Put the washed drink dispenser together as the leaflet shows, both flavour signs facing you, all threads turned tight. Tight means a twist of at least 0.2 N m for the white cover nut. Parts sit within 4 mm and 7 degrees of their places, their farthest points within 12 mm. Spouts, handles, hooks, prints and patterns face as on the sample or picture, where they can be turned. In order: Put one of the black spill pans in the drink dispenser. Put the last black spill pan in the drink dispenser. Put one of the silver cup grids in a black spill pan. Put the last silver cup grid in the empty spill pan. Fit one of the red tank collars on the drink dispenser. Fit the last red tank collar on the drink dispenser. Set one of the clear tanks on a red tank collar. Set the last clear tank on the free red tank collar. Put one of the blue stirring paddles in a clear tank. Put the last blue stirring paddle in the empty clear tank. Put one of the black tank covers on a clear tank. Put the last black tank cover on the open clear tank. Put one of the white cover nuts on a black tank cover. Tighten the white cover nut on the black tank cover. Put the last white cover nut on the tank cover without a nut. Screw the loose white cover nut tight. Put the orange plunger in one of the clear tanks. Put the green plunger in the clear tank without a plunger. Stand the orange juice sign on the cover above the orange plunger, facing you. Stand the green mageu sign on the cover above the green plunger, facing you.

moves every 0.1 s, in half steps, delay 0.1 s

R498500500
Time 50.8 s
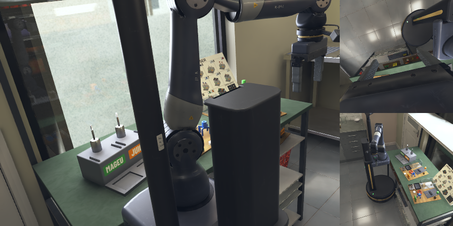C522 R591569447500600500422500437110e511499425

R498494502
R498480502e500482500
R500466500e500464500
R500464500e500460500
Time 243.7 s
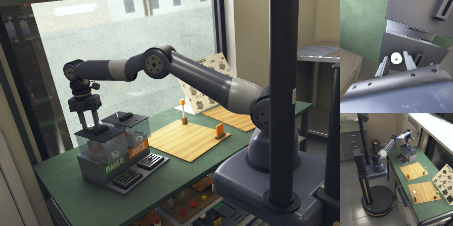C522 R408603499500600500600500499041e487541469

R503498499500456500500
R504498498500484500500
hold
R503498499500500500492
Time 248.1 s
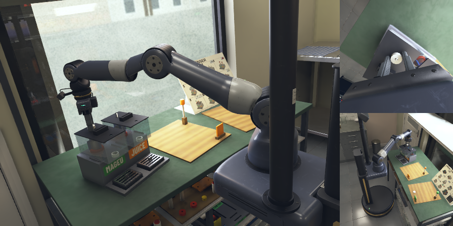C522 R408603499500600500477500597041e487541468

R504498501500496500500
R504498501500468500500
R503498499500436500500
R503496499500412500500
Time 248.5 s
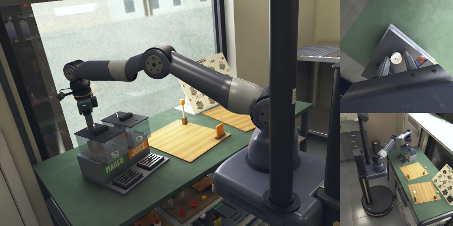C522 R408604499500600500461500592041e487541468

R503498499500398500500
R503498499500392500500
R503498499500392500500
R503498499500390500500
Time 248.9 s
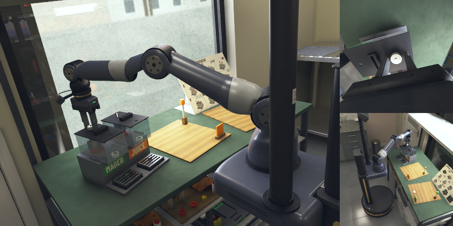C522 R408603499500600500409500541041e487541468

R503498499500390500500
R503498499500388500500
R504498501500390500500
R504498501498392499500
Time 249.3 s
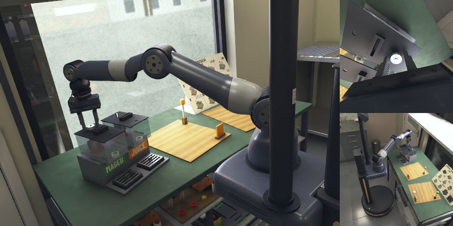C522 R408604499500600501408500461041e487541468

R503496499498390499500
R503498499500390500500
R504498498500390500500
R504498498500390500500
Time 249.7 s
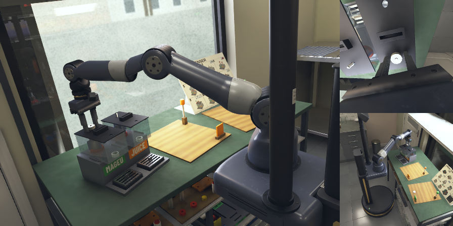C522 R408603499500600500466501406041e487541468

R503498499500390500500
R503498499500392500500
R503498499500392500500
R503498499500392500500
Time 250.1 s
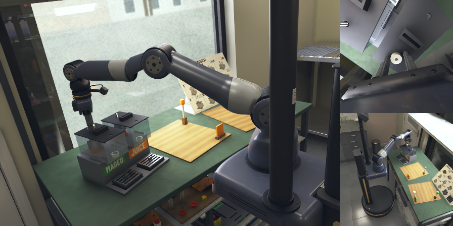C522 R408603499500600501536500407041e487541468

R504496501500390500500
R504496501500390500500
R503498499500390500500
R503498499500390500500
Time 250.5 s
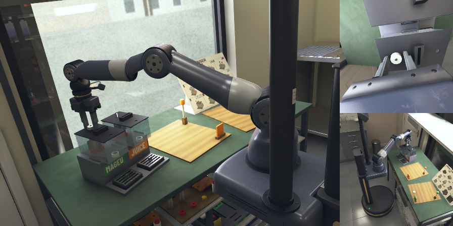C522 R408603499500600501596500472041e487541468

R503498499500390500500
R503498499500392500500
R503498499500394500500
R503498499500402500500
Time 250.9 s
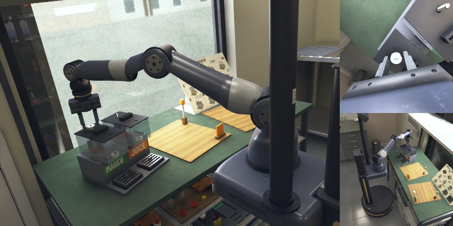C522 R408603499500600501586500550041e487541468

R503498499500418500500
R503498499500454500500
R503498499500484500500
hold
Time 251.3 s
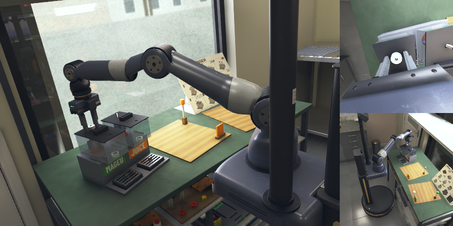C522 R408603499500600501553499585041e487541468

R503498499500500500492
hold
hold
R504498501500500500492
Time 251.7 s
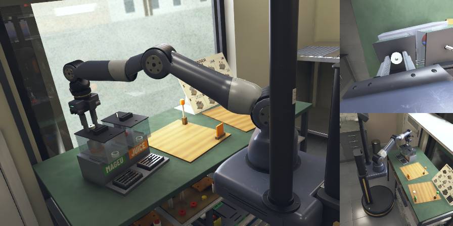C522 R408603499500600501553499585033e487541468

hold
R503498499499500502492
hold
R503498499500500500492
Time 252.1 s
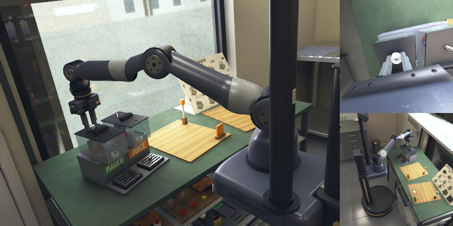C522 R408603499500600501553499585027e487541468

R503498499500506500500
R503498499500534500500
R503498499500564500500
R503498499500588500500
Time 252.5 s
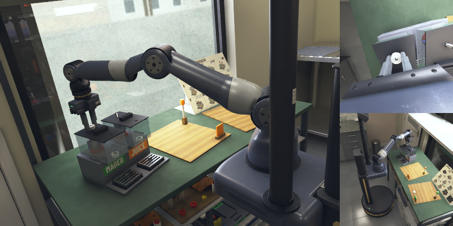C522 R408603499500600501566499575027e487541468

R503498499500602500500
R503496499500610500500
R503496499502608501500
R504496501502610501500
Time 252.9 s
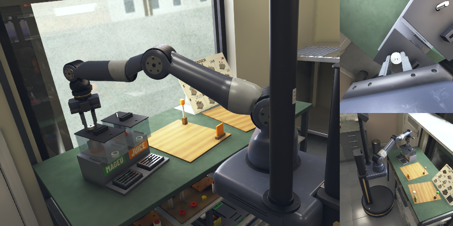C522 R408604499500600500600500508027e487542468

R504496501502608501500
R504496501502612501500
R504496501502610501500
R504496501502610501500
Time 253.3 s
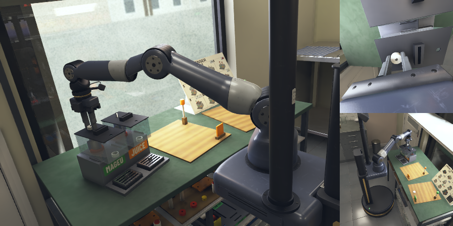C522 R408604499500600500581500441027e487541469

R504496501502610501500
R504496501503610499500
R504496501503610499500
R504496501503610499500
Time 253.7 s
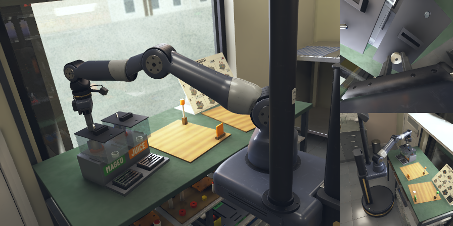C522 R408604499500600500502500400027e487541469

R504496501503610499500
R504496501501610498500
R504496501501610498500
R504496501501610498500
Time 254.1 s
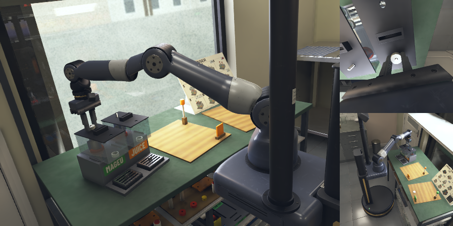C522 R408604499499600500428499431027e487541469

R504496501501608498500
R503496499501610498500
R503496499501610498500
R503496499501608498500
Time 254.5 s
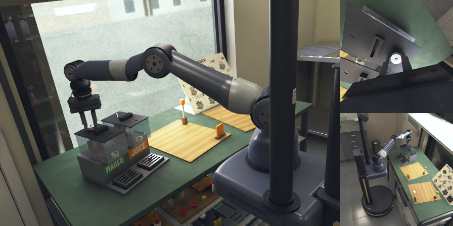C522 R408604499499600500400499495027e487541468

R503496499500608500500
R503496499500610500500
R503496499500608500500
R503496499500598500500
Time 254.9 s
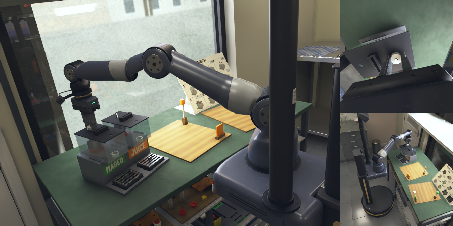C522 R408604499500600500435500576027e487541468

R503496499500580500500
R503496499500546500500
R503496499500516500500
hold
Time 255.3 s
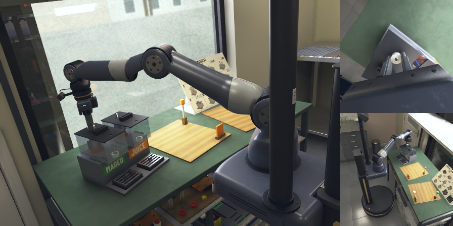C522 R408604499500600500477500597027e487541468

hold
R503494499500500500514
hold
hold
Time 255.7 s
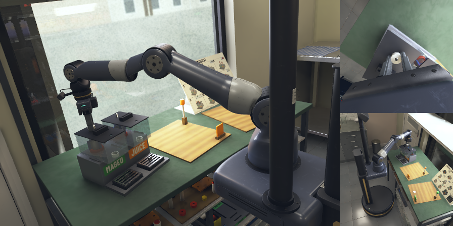C522 R408603499500600501478499598031e487541468

hold
R503500499500482500500
R503500499500450500500
R504500501500422500500
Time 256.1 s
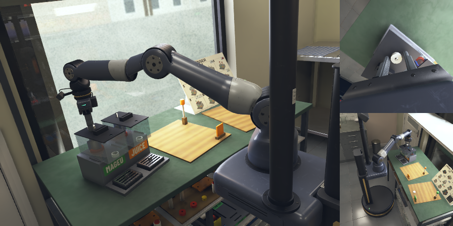C522 R408603499500600501468499595041e487541468

R506498499500404500500
R503498499500394500500
R503498499500392500500
R503498499498388499500
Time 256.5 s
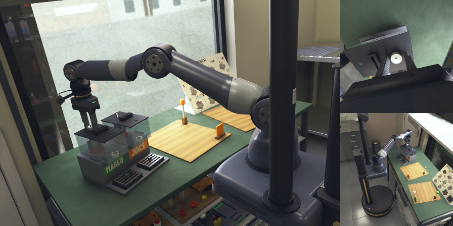C522 R408604499500600501413500550041e487541468

R503496499500390500500
R503498499500392500500
R504498498500390500500
R503498499500390500500
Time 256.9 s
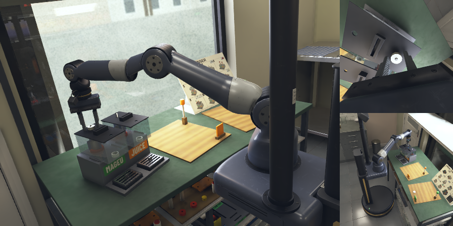C522 R408603499500600500408500461041e487541468

R504498501500390500500
R504498501500390500500
R503498499500390500500
R503496499500390500500
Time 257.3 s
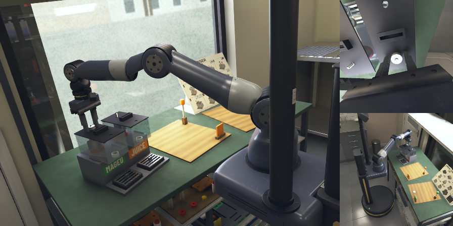C522 R408604499500600500456500410041e487541468

R503498499500390500500
R503498499500390500500
R503498499500390500500
R503498499500390500500
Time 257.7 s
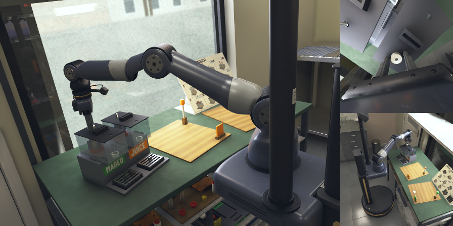C522 R408603499500600500545500411041e487541468

R503498499500392500500
R503498499500390500500
R504498501500390500500
R504498501500390500500
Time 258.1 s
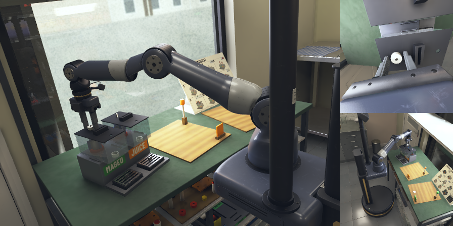C522 R408603499500600500593500463041e487541468

R503498499500392500500
R503498499500392500500
R503498499500390500500
R503498499500398500500
